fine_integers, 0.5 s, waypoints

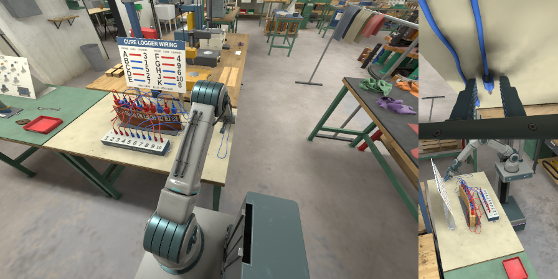R 3 -716 17, 0 -64 -77, 100 0 0, 28. Base. Head -77 47. Camera -59 72 680, 15 -66 -73, -97 -22 0
320,-71568,1740,18259,18193,-6535,2845,0,0,0,-13441,8208

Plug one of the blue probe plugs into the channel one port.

241,-71576,1728,18255,18182,-6539,45,-21,-10,0,-13433,8208
